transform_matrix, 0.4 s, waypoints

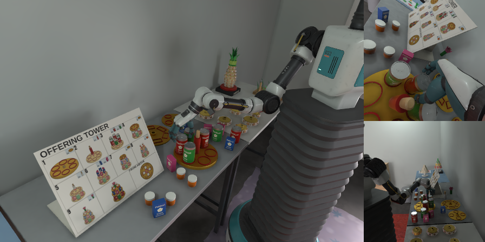R 602 -184 99, 0 0 -100, 99 11 0, 68, tips 15 5 125, 24 88 126, 6 88 126, -10 40 65, -22 40 57. Base. Camera 916 675 721, -29 -81 -50, -95 30 6
matrix: -0.109 0.994 0.001 0.602 0.994 0.109 0.000 -0.184 0.000 0.001 -1.000 0.099; gripper: 0.068; thumb: 0.015 0.005 0.125; index: 0.024 0.088 0.126; middle: 0.006 0.088 0.126; ring: -0.010 0.040 0.065; little: -0.022 0.040 0.057
base: 0.000 0.000 0.000

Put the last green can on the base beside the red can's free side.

matrix: -0.109 0.994 -0.005 0.542 0.994 0.109 0.009 -0.204 0.009 -0.004 -1.000 0.142; little: -0.022 0.040 0.058
